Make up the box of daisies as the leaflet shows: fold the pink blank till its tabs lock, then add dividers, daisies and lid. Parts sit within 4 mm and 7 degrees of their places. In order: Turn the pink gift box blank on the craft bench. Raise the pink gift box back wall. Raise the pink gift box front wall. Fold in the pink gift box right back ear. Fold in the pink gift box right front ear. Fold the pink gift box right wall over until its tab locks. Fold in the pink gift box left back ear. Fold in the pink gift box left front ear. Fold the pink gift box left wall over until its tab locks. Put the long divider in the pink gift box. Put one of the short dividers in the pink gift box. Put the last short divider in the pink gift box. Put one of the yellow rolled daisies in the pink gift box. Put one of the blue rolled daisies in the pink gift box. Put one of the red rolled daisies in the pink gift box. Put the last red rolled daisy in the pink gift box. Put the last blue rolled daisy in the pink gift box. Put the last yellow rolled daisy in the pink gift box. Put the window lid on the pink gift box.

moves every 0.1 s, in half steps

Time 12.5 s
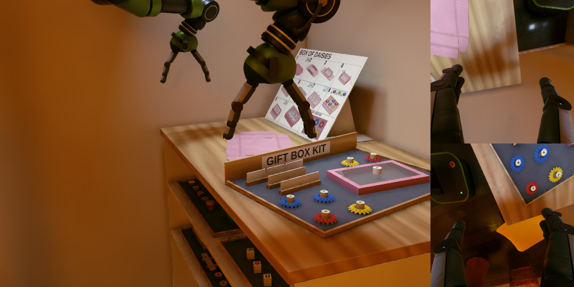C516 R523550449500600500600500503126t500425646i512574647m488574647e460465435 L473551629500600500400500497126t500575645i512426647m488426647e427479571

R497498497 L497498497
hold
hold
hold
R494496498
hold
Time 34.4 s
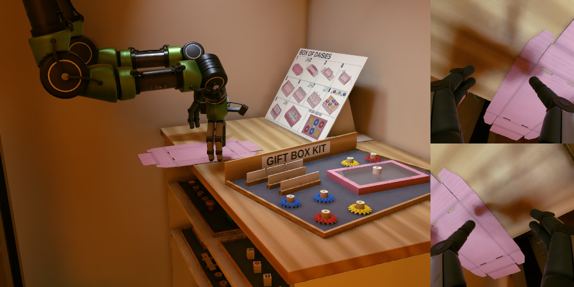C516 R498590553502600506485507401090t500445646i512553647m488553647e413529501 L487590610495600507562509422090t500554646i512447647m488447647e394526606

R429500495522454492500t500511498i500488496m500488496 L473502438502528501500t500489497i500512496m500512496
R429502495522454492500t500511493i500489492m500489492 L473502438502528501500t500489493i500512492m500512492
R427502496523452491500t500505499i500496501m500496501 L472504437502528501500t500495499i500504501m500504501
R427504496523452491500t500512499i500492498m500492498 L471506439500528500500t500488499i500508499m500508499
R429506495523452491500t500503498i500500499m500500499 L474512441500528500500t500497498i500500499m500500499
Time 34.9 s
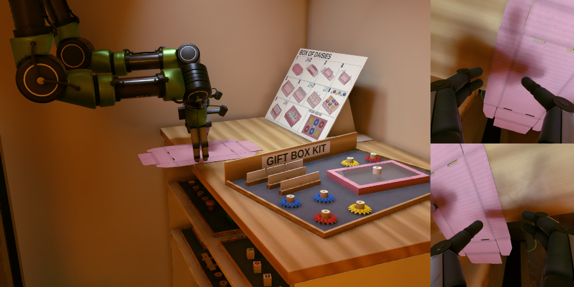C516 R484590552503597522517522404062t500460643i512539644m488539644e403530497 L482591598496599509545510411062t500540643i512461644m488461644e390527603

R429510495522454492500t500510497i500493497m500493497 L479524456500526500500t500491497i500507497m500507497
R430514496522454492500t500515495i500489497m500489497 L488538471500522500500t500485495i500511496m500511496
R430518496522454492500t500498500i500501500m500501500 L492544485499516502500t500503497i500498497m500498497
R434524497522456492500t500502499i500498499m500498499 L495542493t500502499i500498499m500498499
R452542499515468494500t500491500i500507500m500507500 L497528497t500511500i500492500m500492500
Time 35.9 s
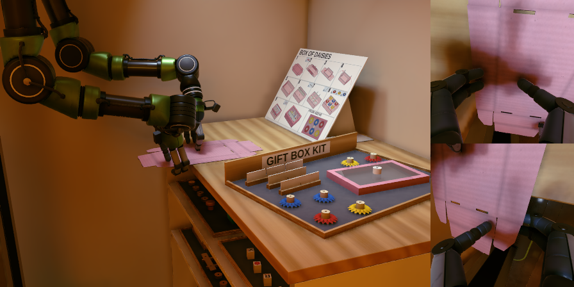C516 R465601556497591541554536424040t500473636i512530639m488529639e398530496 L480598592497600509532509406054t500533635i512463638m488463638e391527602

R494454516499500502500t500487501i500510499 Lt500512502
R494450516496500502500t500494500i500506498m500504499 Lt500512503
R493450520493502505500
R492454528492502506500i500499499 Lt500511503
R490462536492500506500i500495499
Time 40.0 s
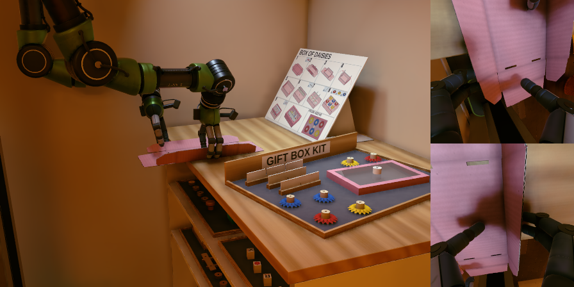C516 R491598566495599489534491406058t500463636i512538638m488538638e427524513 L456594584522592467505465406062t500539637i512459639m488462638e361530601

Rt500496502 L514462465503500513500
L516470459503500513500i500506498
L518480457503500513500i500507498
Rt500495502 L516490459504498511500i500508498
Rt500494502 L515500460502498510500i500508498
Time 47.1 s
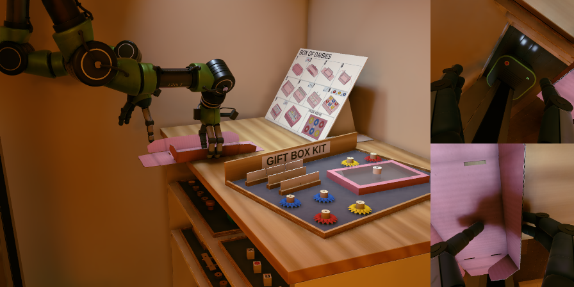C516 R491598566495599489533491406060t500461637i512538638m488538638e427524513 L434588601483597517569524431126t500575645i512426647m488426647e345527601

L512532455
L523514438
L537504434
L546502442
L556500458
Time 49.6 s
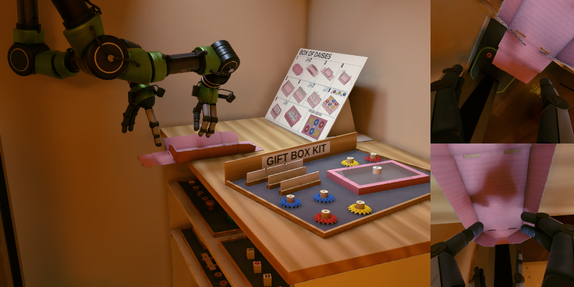C516 R485584578478597491535499406060t500461637i512538638m488538638e432521518 L443582570492599508570511430126t500575646i512426647m488426647e354529607

hold
hold
hold
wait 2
R500500500
R500502500 L500500497
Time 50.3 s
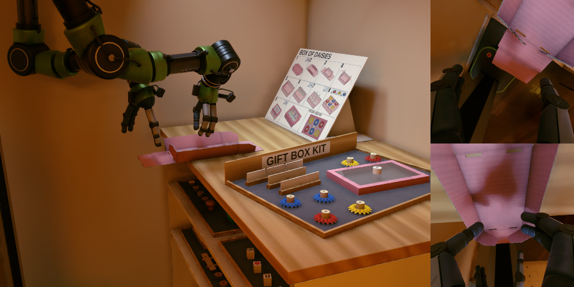C516 R485583578477597491535500406060t500461637i512538638m488538638e432521518 L443582570492599508570511430126t500575646i512426647m488426647e354529607

hold
hold
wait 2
Rt500498505i500502503m500501503
Rt500501505i500499503m500499503
Rt500493504i500507502m500507502
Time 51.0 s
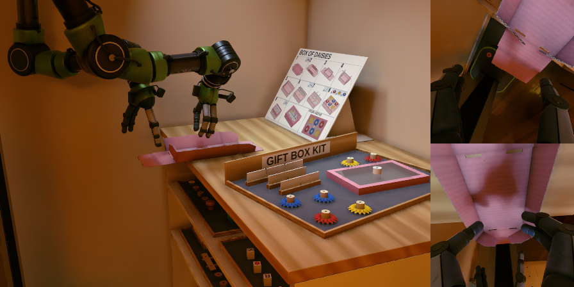C516 R485584578477597491535500406062t500460641i512539641m488539640e433521519 L443582569492599508570511430126t500575646i512426647m488426647e354529607

Rt500482501i500517500m500517500
Rt500480500i500517500m500517500
Rt500483500i500517499m500517499
Rt500487500i500513499m500513499
Rt500489500i500511499m500510499
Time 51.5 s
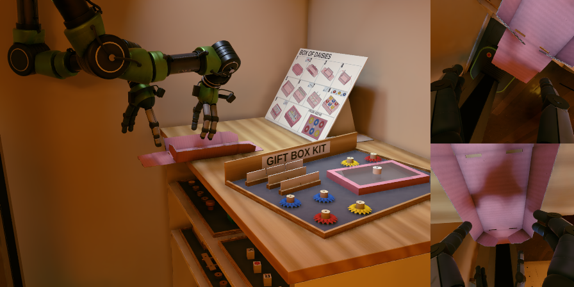C516 R485584578477597491535500406106t500437642i512560641m488560641e433521519 L443582569492599508570511430126t500575646i512426647m488426647e354529607

Rt500489499i500508500m500508500
Rt500490499i500507500m500507500
Rt500490498i500506500m500506500
Rt500490498i500506500m500506500
Rt500490497i500506500m500506500
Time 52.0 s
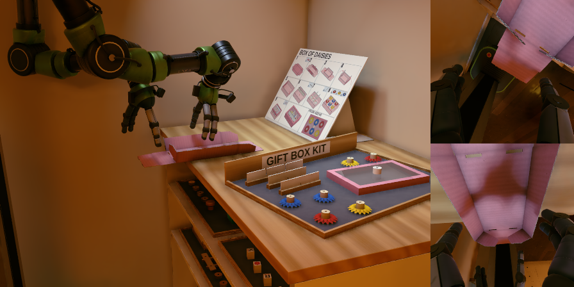C516 R485584578477597491535500406126t500421640i512571641m488571641e432521519 L443582569492599508570511430126t500575646i512426647m488426647e354529607

Rt500490496i500506499m500506499
Rt500490495i500507499m500506499
Rt500491495i500507498m500506499
R497498500t500492495i500506498m500505499
Rt500493496i500506498m500505499
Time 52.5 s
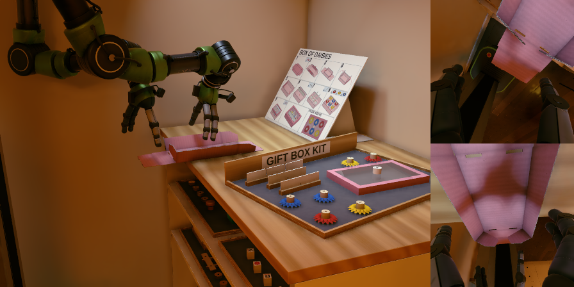C516 R485584578477597491535500406126t500406634i512581639m488580639e432521519 L443582569492599508570511430126t500575646i512426647m488426647e354529607

Rt500494496i500505499m500505499
R497498497t500494496i500505499m500505499
Rt500494495i500505498m500505498
R498498499i500505498m500506498
Ri500505497m500506497
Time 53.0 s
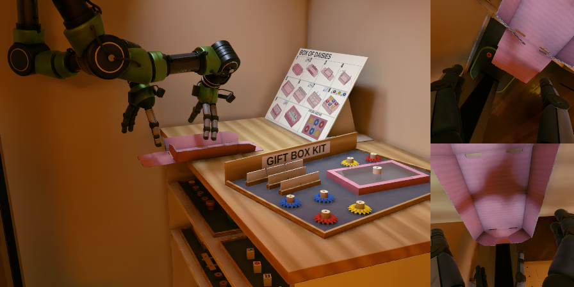C516 R485584578477597491535500406126t500397627i512590636m488588637e432521518 L443582569492599508570511430126t500575646i512426647m488426647e354529607

Ri500505498m500505498
R497516500499500502500i500505498m500505497
R496550505498500506500i500504498m500505497
R495564506i500505497m500505497
R495550503i500506496m500504498
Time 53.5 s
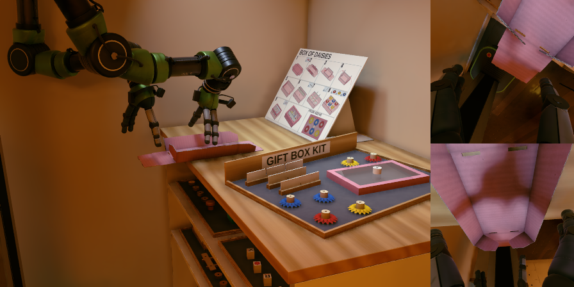C516 R485589579475596490535500406126t500396626i512597633m488597633e434520520 L443582569492599508570511430126t500575646i512426647m488426647e354529607

Ri500505496m500504498
Ri500504497m500504497
R498502499500500500500m500504497
hold
hold
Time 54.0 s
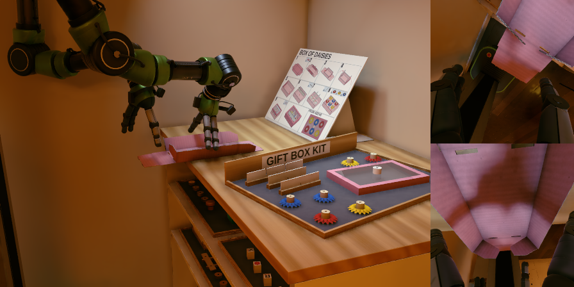C516 R484592579474596490535500406126t500396626i512604628m488604628e435519521 L443582569492599508570511430126t500575646i512426647m488426647e354529607

hold
Rt500530519i500465519m500465519 Lt500491500i500508500m500508500
Rt500534520 Lt500488500i500512500m500512500
Li500511499m500510499
Rt500511506i500492504m500493503 Lt500490499i500510499m500509499
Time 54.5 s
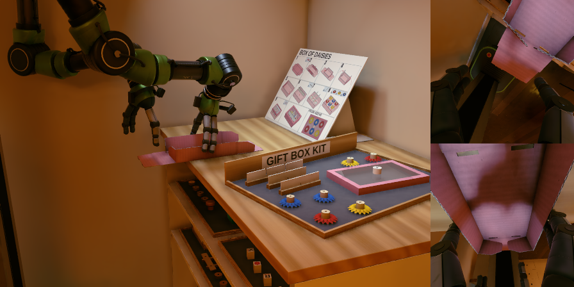C516 R485592579474596490535500406126t500423644i512574645m488573646e435519521 L443582569492599508570511430110t500565646i512438647m488438647e354529607

Rt500506503i500497502m500497502 Lt500490499i500511499m500510499
Rt500507504i500495503m500495503 Lt500489500i500512500m500511500
Rt500505502i500496502m500497502 Lt500489500i500513500m500512500
Rt500504501i500496501m500495501 Lt500488498i500513495m500512497
Rm500496501 Lt500489494i500511492m500512493
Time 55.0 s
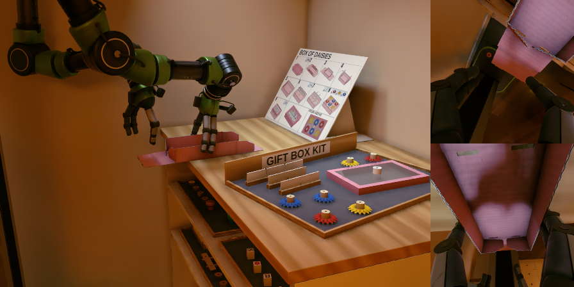C516 R485592579474596490535500406125t500428646i512570648m488569648e435519521 L443582569492599508570511430076t500548645i512456645m488454646e354529607

Rm500497501 Lt500492494m500506495
Rt500504501m500497501 Lt500495495i500501498m500503496
Ri500498500m500495501 Lt500497500i500502500m500502500
Rt500505501 Lt500499497i500500499m500501497
Rt500506502i500497501m500494502 Lt500498500i500502499m500502500
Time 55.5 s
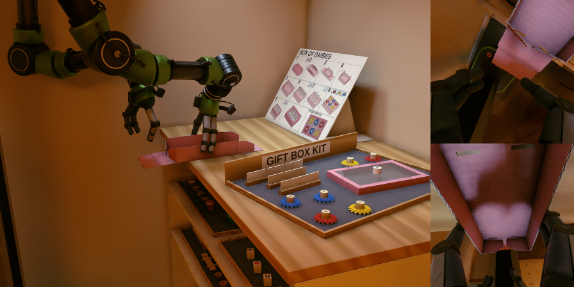C516 R485592579474596490535500406122t500429646i512568647m488567648e435519521 L443582569492599508570511430059t500539640i512463639m488462640e354529607

Rt500507502i500496501m500492502 Lt500495499i500504499m500503500
Lt500500499i500499500m500500499
hold
hold
L500498497498492496500
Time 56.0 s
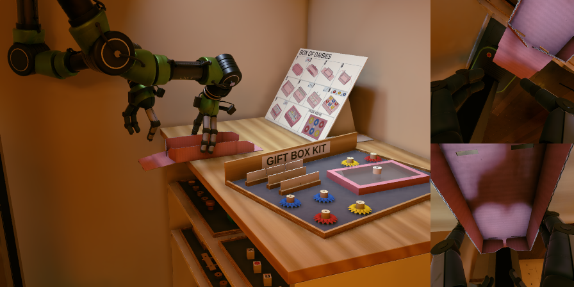C516 R485592579474596490535500406120t500430646i512567648m488567648e435519521 L443582569492599508570511430058t500538638i512463638m488463638e354529607

L504498493497478487500
R506496500502510501500 L513498500495472481500
R520488501502524504500 L526498522494476476500
R536482504503538505500 L536500544491486477500
R545476506503544505500 L542504559491494477500
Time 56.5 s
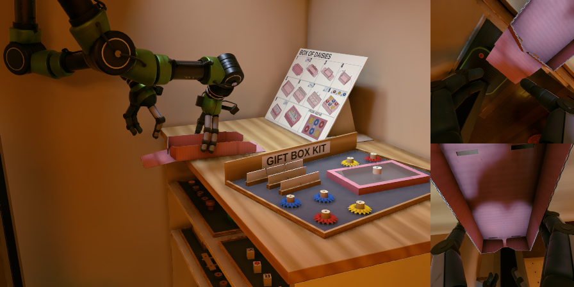C516 R487591579472596493525501403120t500430646i512567648m488567648e436519520 L447582572502600504580501440059t500538637i512462638m488463638e350528608

R549474507503548505500 L545508564491498477500
R549472507503550505500 L546512567489500475500
R549476507503550505500 L546516570488500477500
R548484509502550504500 L548518574487498478500
R548492509500550503500 L552520575484498479500
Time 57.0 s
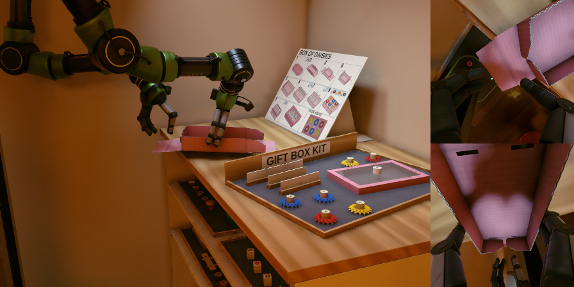C516 R497587581468594505492503400120t500430646i512567648m488567648e439518519 L456585585517598496579484441059t500538637i512462638m488463638e347528603

R546496507499550502500 L555520578483498480500
R546498507497550500500 L561520580481498482500
R546498507497550500500 L565520581481498482500
R548498509497550500500 L569520579480500483500
R548498509497550500500 L575520576480500486500
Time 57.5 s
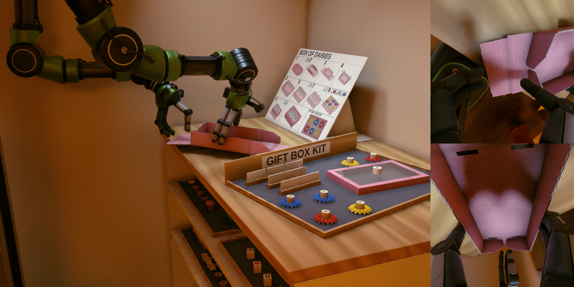C516 R507587584470594515456501410120t500430646i512567648m488567648e442517519 L470590602530594482576466445059t500538637i512462638m488463638e359529600

R539498507499540502500 L565524562482500487500
R526498503500526500500 L546530539
L532528509492500494500
L534518484
L533500476
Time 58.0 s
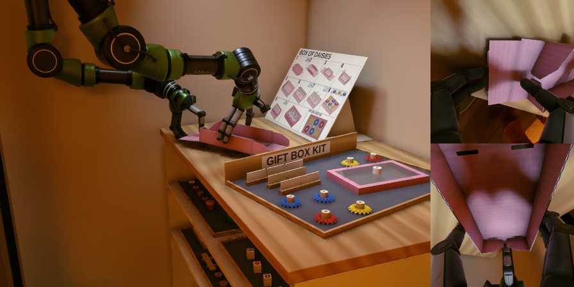C516 R512587585472594519443500418120t500430646i512567648m488567648e442516519 L479594607534591476574458448059t500538637i512462638m488463638e367530602

L525482479
R497506500498500499500 L517468486
R494516500495500496500 L513462490502500501500
R493526502495500493500 L516460487505498504500
R492534501494500492500i500498501 L521462484505498507500t500502500
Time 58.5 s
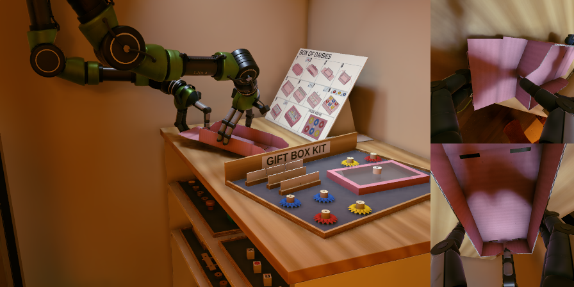C516 R512588585474595518443500418121t500430646i512568647m488567648e442517520 L483590604534591476575459448058t500537637i512462638m488462638e369530603

R494532500494500492500 L526462478505500507500t500503500
R496522499 L532460475503500505500t500501500
L536458473500500500500
L541456469497500495500i500502499
L543462468493500489500
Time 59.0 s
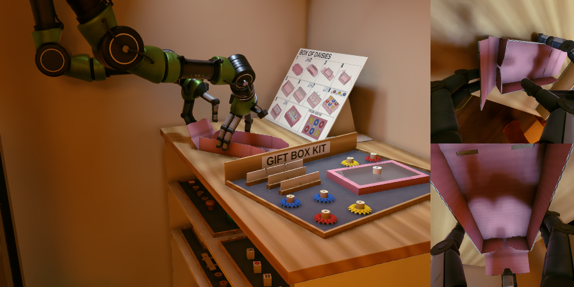C516 R511592585477596515443500418122t500429646i512569648m488567648e441517520 L490582600532592478576461448061t500539637i512461639m488461638e374529603

L540470468490500487500
L532480475490500487500
L520490483
hold
hold
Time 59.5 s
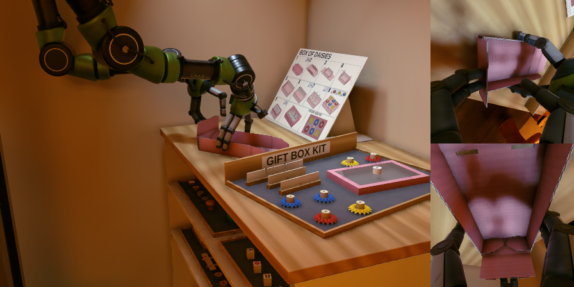C516 R511592585477596515443500418122t500429646i512569648m488567648e441517520 L496578595538588473573453450060t500539637i512462638m488462638e377529604

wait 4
L498498499
hold
Li500501501
hold
hold
Rt500509502i500496500m500490502 L493500502t500491492i500500499m500509492
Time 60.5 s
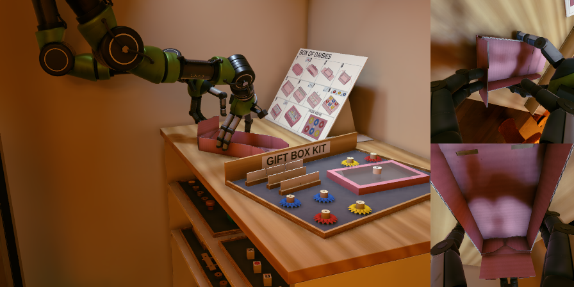C516 R511592585477596515443500418122t500429646i512569648m488567648e441517520 L496578595539588473572453450060t500539637i512463639m488462638e377529604

Ri500496501m500489503 L485502508t500488492i500500499m500512492
L465506523502498501500t500489494i500499500m500507496
L445510537502498504500t500491498m500495504
L430512549t500487500
L422514555503500505500t500488500m500494503
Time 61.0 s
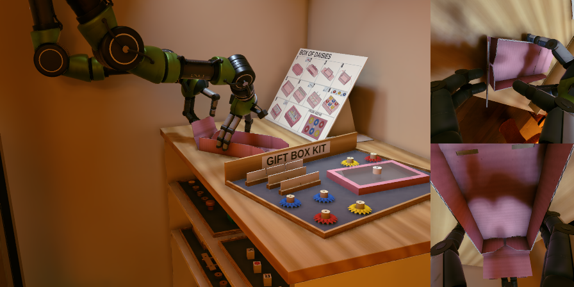C516 R511592585477596515443499418121t500430646i512568647m488567648e441517520 L489580600538589474574454450041t500522630i512462638m488466636e371530603

L418518557505500507500t500500499i500504498m500503496
L416520557506500508500t500499497i500508494m500509493
L416524557508500509500t500497500i500503496m500502496
L421526554506500508500t500496500i500508494m500507498
L449534533498502499500t500497501i500509497m500512500
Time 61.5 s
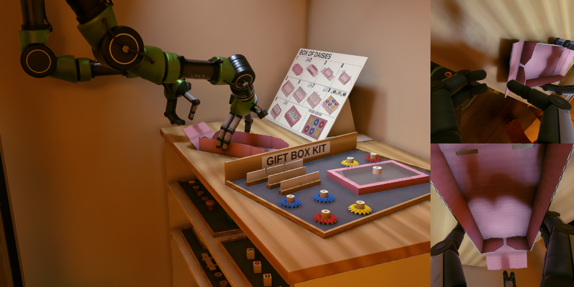C516 R511592585477596515443499418121t500430646i512568647m488567648e441517520 L473584611533591477575460448029t500516629i512468633m488471631e362530600

L481544510489502485500i500510498
L506552492482500475500i500511499m500512500
L521552484479500469500t500499500i500512499m500505499
L532538477482498472500i500506500m500505500
L541520469485498477500i500505500
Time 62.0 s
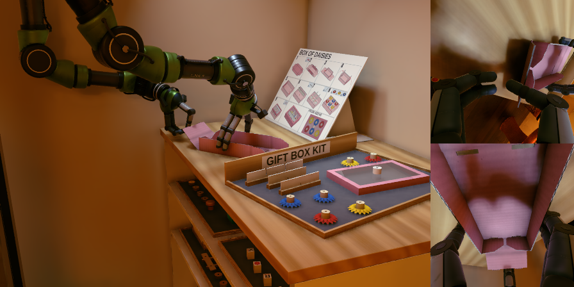C516 R511592585477596515443499418121t500430646i512568647m488568648e441517520 L473593611546583468568444453012t500514629i512484631m488485630e362530600

L541504469487498481500t500498499i500500499m500502499
L537496471489500483500t500496498i500503498m500503498
L534496471489500485500t500496499i500504498m500504498
L532494475489500485500i500503499
L528492476489500485500t500505503i500500501m500499501
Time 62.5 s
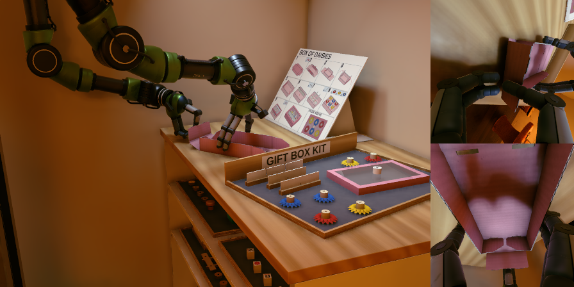C516 R512592585477596515443499418121t500431646i512569647m488568648e441517520 L482592605556573461560432459002t500508626i512488629m488490629e367530602

L526492478489500485500t500507505
L525492479489500485500t500507505
L526490478490500487500t500505503i500500501
L529490478493500489500t500501500m500499501
L531492476
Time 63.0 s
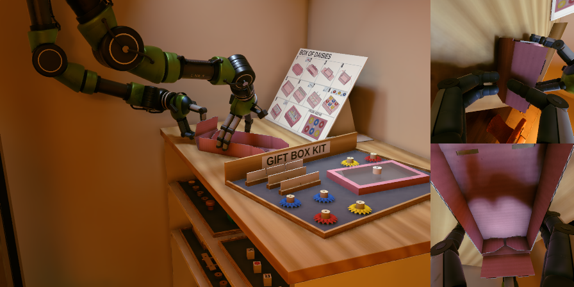C516 R511592585477596515443499418121t500430646i512569647m488568648e441517520 L487591601562565457554424463011t500516631i512487631m488488630e370530603

L528494479t500499499
L524496481
L520498485
L517500486t500499500
L512510489
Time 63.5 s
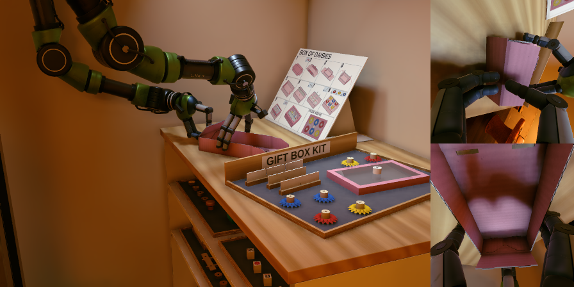C516 R511592585477596515443499418121t500430646i512569647m488568648e441517520 L492590598563564456553423464008t500512628i512487631m488487631e374529604

L506518492t500502501
L504526495t500503502
L501528496t500503502
L501516496503500505500t500502502
L501504496508500512500
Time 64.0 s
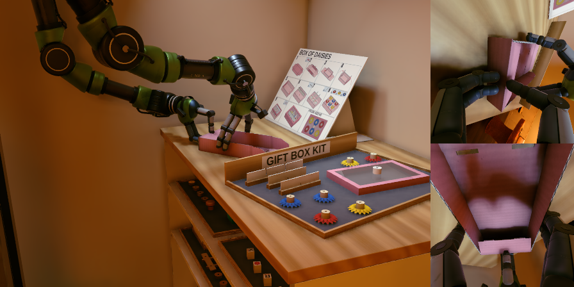C516 R511592585477596515443499418121t500430646i512569647m488567648e441517520 L493593597563564456553423464011t500515629i512487631m488488630e376529605

L504498493515500520500
L506496492521500528500
L506498492523500532500t500499501
L505498494523500532500t500498501
L505500494523500532500
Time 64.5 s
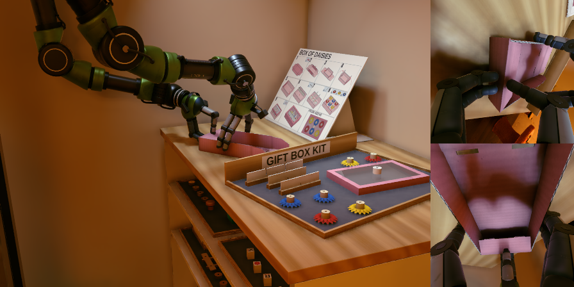C516 R511592585477596515443499418121t500431646i512569647m488568648e441517520 L493593597550579465565438455012t500515630i512486631m488486631e375529604

L504502495523500532500i500502499m500502500
L503506497524500533500
L501508498524498533500
L501510498524498533500i500503499m500503499
L501512498524498533500i500503499
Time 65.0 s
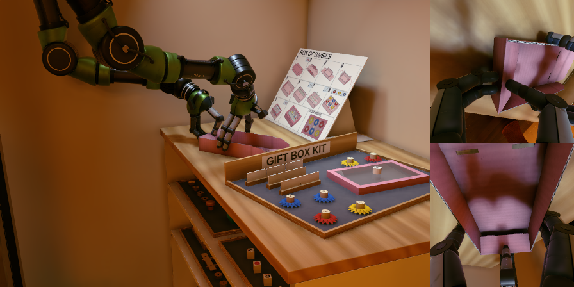C516 R511592585477596515443499418121t500431646i512569647m488568648e441517520 L494594597531592478576462447010t500513630i512486631m488486631e380529604

L498516499524498533500t500500499
L497518500523500532500t500500499m500503500
L496520502521500531500
L496520502521500531500t500500501i500502500
L496522502522500529500
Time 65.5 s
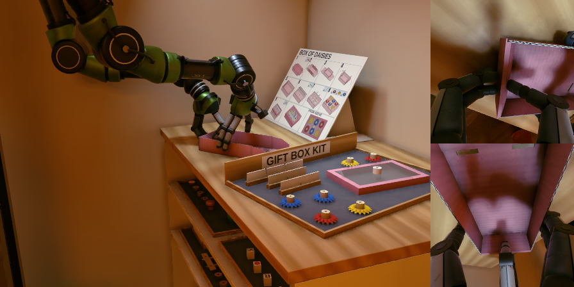C516 R511592585477596515443499418121t500431646i512569647m488568648e441517520 L493596597511599492581486444009t500514629i512488630m488488631e388527604

L496522502522500529500
L494520500518500523500t500499501
hold
L493514502t500498501
hold
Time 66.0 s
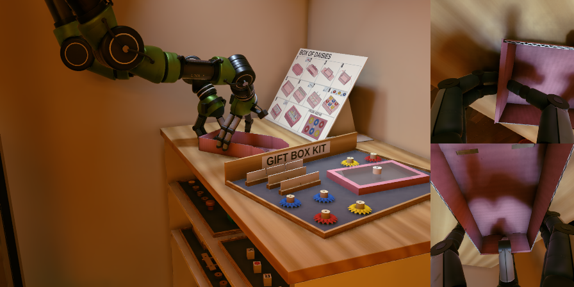C516 R511592585477596515443499418121t500430646i512568647m488567648e441517520 L493598597498600502582502443011t500515630i512487630m488487631e395525603

hold
L493512502507498511500t500497499i500503499m500503499
L493512502513498519500t500491495i500507497m500507496
L493510502518500528500t500486491i500511495m500511494
L493508502520500530500t500485490i500513493m500513493
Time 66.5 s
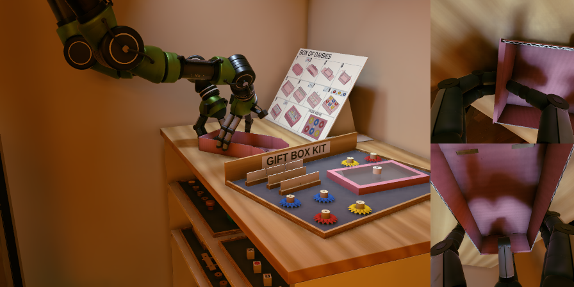C516 R511592585477596515443499418121t500430646i512568647m488567648e441517520 L493598597491599507582511444009t500513628i512487630m488487630e398524602

Lt500486492
Lt500489494
Lt500493497m500511495
L497500500503500503500
hold
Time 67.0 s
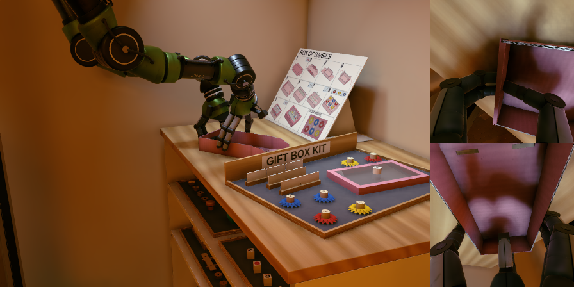C516 R511592585477596515443499418121t500431646i512569647m488568648e441517520 L492599598482598512580522445000t500508625i512490628m488490629e403523602

L497498500
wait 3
Rt500504501i500498500m500494501
Rt500501500i500500501m500500501 L498498499
Rt500499500i500502500m500502500
Rt500497500i500503500
hold
hold
Rt500499501 Lt500493497i500511494m500511493
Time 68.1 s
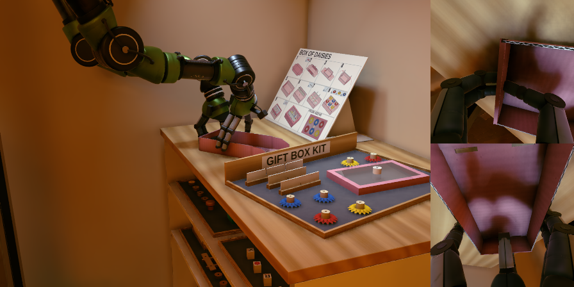C516 R511593585477596515443500418126t500426645i512572647m488570648e441517520 L492598598482597513580522445000t500508626i512491629m488491629e403522601

hold
R500486497
R505464494m500500501
R511442491
R513430490t500499500i500501500m500501500
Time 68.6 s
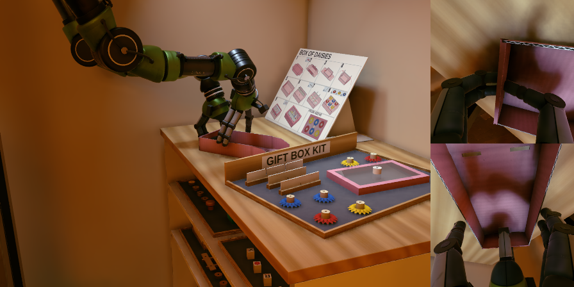C516 R512587584477596516443500418126t500426646i512572647m488571649e440517519 L492598598482597513580522445000t500509626i512491629m488491629e403522601

R512436486501498498500m500502499 L499500507500506500500
R508458481501494496500i500501500 L500500521500518500500
R505478473499490492500m500503499 L503500534500528500500
R499492467498486490500m500502499 L505500541500534500500
R493496468498486490500 L506500542500536500500
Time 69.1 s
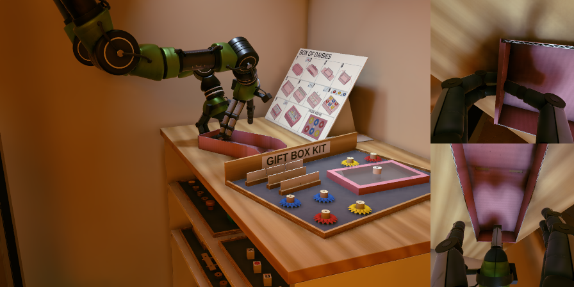C516 R514581579481597514447502415126t500425646i512574647m488573647e439519517 L493598603484597515572522434000t500509626i512491629m488491629e404522603

R487496466498486490500 L508500543500538500500
R483498465498486490500 L508500543500538500500t500493497i500511492
R476498464496486492500 L509500542500538500500
R470498464495484491500 L511500540500538500500
R464498465495484491500 L512500539500538500500
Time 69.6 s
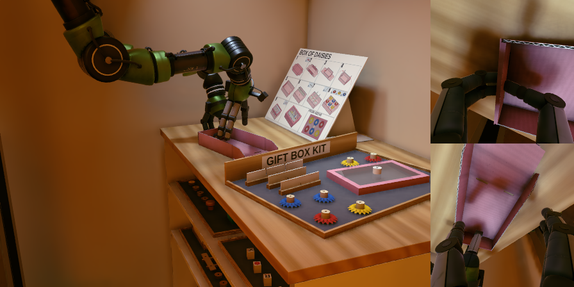C516 R510580573486598511456503410126t500425646i512574647m488574647e433522513 L495598611488597519552522418000t500509626i512491629m488491629e408520606

R457500467495484491500 L513500537500538500500
R453498469495486491500 L514500536500536500500
R446500471494486492500 L514500536500536500500
R442500472494486492500 L514500533500538500500
R437500476492486494500 L516500531500538500500
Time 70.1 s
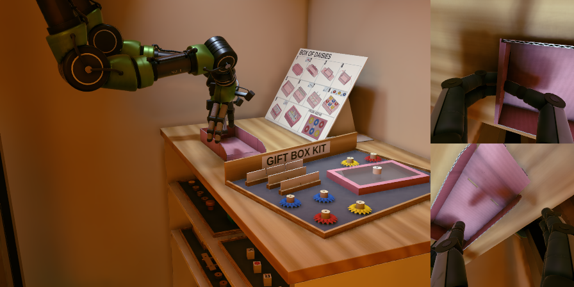C516 R501580566491599506466502406126t500425646i512574647m488574647e423526508 L498598618494598521530522407000t500509626i512491629m488491629e413517609

R433502477492486494500 L515500528500538500500
R426502482492486494500 L515500528500538500500
R421504486492486494500 L517500527502538501500
R418506491492486494500 L515500526502538501500
R414508496492486494500 L516498524500538500500t500493498m500511492
